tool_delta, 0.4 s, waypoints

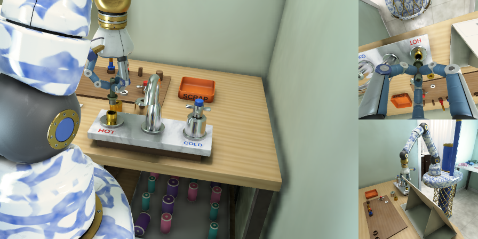R -117 386 745, 0 100 1, -62 -1 78, 6, tips 0 -11 132, 10 6 132, -10 5 131. Base. Camera 1372, 5 52 85, 100 -10 0

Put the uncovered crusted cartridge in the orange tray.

R430510458499496500494t500508495i488493491m512493491 B500500500
